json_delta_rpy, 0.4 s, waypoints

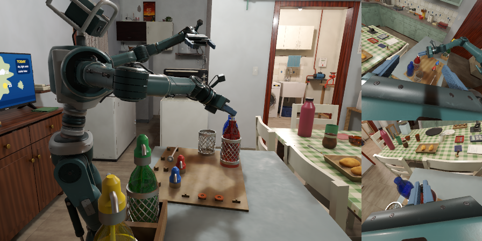R 574 -346 230, 86 5 -51, 6 -100 0, 9. L 596 -9 500, -4 -93 -37, -100 4 0, 110. Base. Camera 37 -1167 421, 35 91 -23, 93 -36 2

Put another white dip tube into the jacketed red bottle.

{"right": {"position": {"x": 0.1, "y": -0.1, "z": -14.2}, "rotation": {"roll": -0.3, "pitch": 0.2, "yaw": -0.1}, "grip": 0.00}, "left": {"position": {"x": 0.0, "y": 0.0, "z": 0.1}}, "base": {"forward": 0.5, "left": 0.3, "turn_left": 0.0}}
